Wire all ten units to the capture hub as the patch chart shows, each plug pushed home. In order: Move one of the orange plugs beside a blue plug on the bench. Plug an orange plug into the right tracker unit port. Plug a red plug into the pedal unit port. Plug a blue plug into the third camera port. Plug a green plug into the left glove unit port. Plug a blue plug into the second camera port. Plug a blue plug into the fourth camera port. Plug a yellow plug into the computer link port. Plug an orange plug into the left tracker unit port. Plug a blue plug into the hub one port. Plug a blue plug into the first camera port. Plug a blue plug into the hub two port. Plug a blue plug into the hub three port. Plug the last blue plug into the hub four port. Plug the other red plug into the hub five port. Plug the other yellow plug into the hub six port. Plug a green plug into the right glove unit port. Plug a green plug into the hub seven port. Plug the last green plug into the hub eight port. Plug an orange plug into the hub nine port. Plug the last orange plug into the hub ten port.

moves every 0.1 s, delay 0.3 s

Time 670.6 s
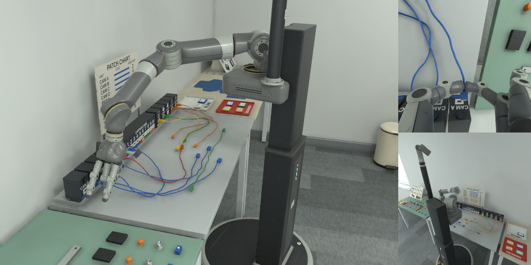C523 R418683547489599491475489404000t500486658i530609669m500509661r470608669e471582635

R490506503
R495503501
R498501500
R499500500500500501500
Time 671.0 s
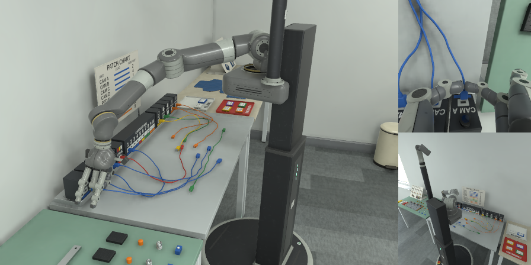C523 R410689550490599490474488404000t500486658i530609669m500509661r470608669e472587631

hold
hold
R499500502500499501500
R498501503
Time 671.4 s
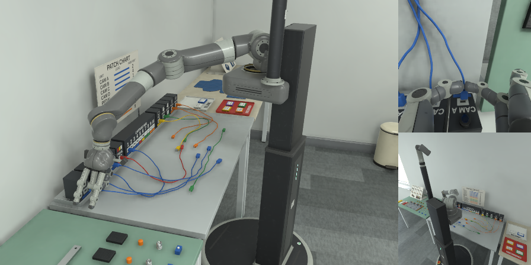C523 R409689550489599490474488404000t500486658i530609669m500509661r470608669e473587631

R497501503501499501500
R497502503501499501500
R497502502
R496503502
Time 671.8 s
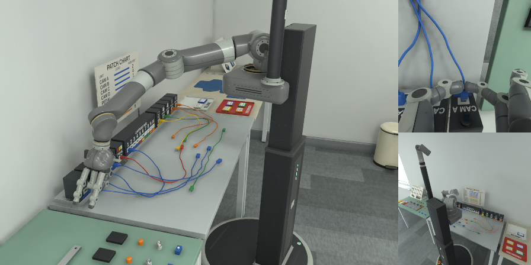C523 R408690551488599491476488404000t500486658i530609669m500509661r470608669e472587631

R497503501
R498503500
R497502500
R497500501501500500500
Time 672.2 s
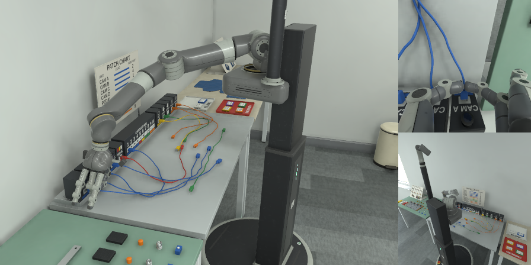C523 R406691551487599491476488404000t500486658i530609669m500509661r470608669e473588630

R497498501502500501500
R496498499503500502500
R496499499503500502500
R495500499504499502500
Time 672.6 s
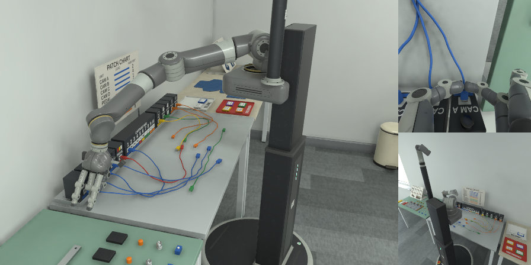C523 R406691551487599492476490403000t500486658i530609669m500509660r470608669e473588628

R494500500504499502500
R493500502501498502500
R492499503498497502500t500504498i500505497m500493497r500498501
R491499504497497501500i500503498m500493496r500495503
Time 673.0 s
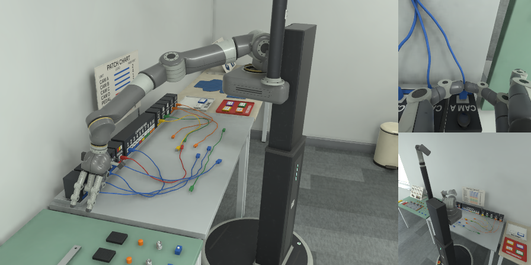C523 R405691550485599498477494403000t500486658i530609669m500509660r470608669e475588623

R490499504t500505497i500501499m500492496r500493504
R490499504500498501500i500498501r500492504
Ri500497502r500493504
Ri500494504r500494503
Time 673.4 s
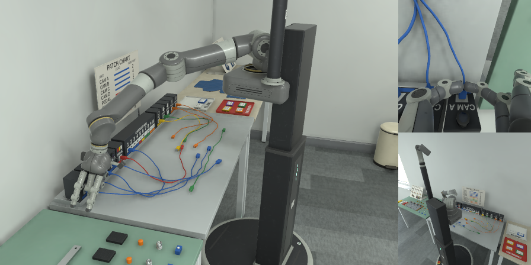C523 R404691551484599494480491402000t500486658i530612668m500508660r470604671e474588626

hold
hold
R497499502500500500500
R500499501t500502498i500505496m500497497r500508496
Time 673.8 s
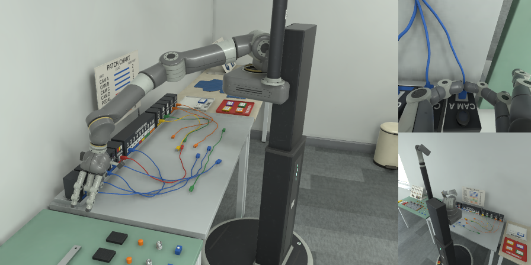C523 R403691551484598494481491402000t500486658i530606671m500508660r470597675e474588625

R501499501t500497499i500510493m500505499r500517490e499502503
Rt500494500i500518486m500510500r500522487
Rt500493500i500514490m500510500r500519487
R501497500i500510492r500513490
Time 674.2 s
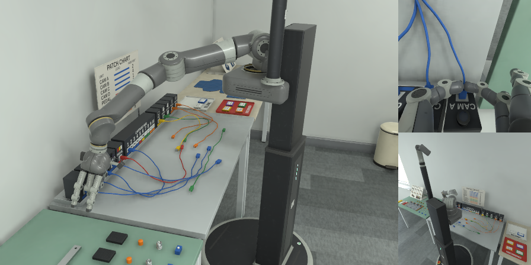C523 R404691551484598494481491402001t500485658i530609669m500509660r470603672e474589626

R505487502500502500500m500502500
R511477506500505500500t500499500r500505496
R522479517500510500500r500502498
R531487527500516499500e492482542
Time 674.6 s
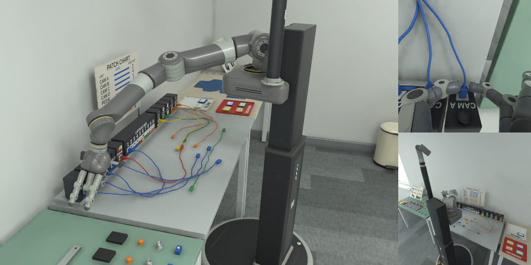C523 R405689551483598495480491402016t500479658i530624657m500519660r470623659e473587629

R535491533499519499500r500502498e494485545
R539490538499523499500e497482546
R542490541500525499500e500484544
R542490542500525498500e503485544
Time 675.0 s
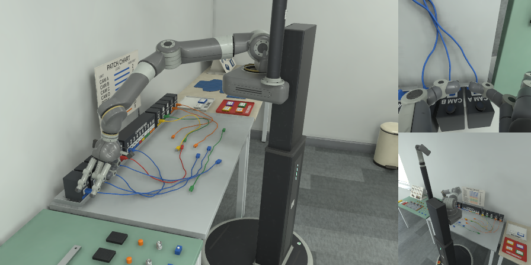C523 R417682562482598497459490409017t500479658i530625657m500518660r470622659e469577646

R542492542500525498500e505489541
R542494543500526498500
R543496542500526499500e509494539
R544499542500525499500e510500538
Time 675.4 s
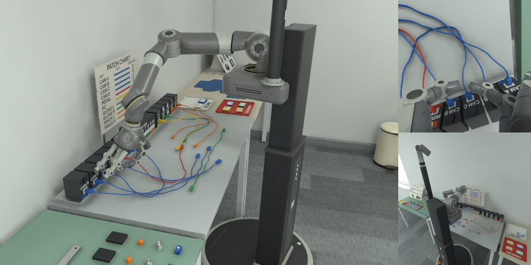C523 R435677581483598502428489432017t500479658i530625657m500518660r470623659e470570667

R543501542500525499500
R543502541500525499500
R544504542500525499500e516507537
R543504542500526499500e519509537
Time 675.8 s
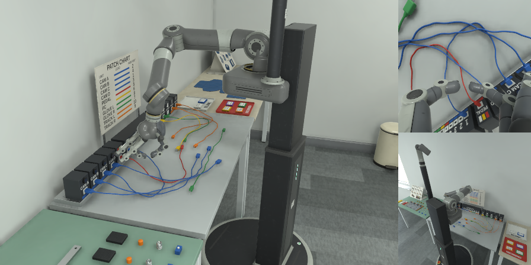C523 R454676600485599507407488465017t500479658i530625657m500518660r470623659e475569685

R543505542500526499500e521509536
R543506541500525499500e524509537
R544508541500524499500e527510536
R544508542500525499500e532512537
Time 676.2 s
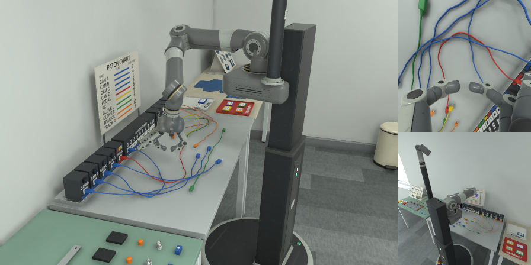C523 R473678619489599511401488504017t500479658i530625657m500518660r470623659e484572703

R540508538500523500500e533511535
R532506531501519500500e528508527
R524505523501514500500
R516504515501509499500
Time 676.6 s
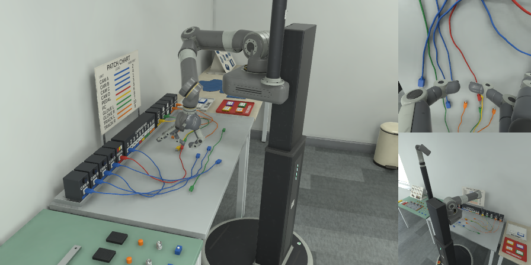C523 R492682638493599513409488541017t500479658i530625657m500518660r470623659e498577720

R509502508500505499500
hold
hold
hold
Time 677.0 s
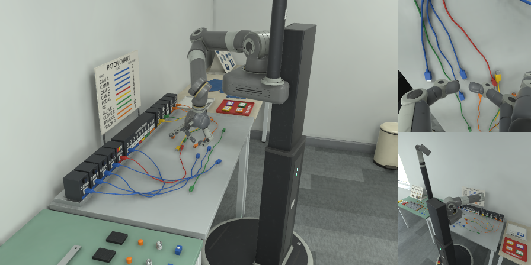C523 R500683645496599514417489555017t500479658i530625657m500518660r470623659e506578727

hold
B497500500
B485500500
B469500500
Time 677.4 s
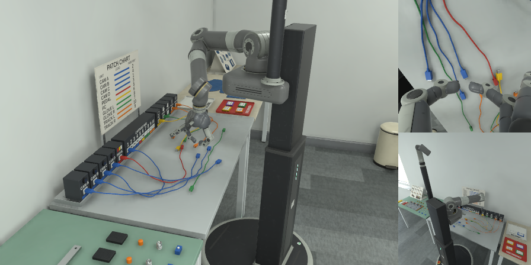C523 R500683645496599514417489555017t500479658i530625657m500518660r470623659e506578727

B457500500
B453500500
B457500499
B468500499
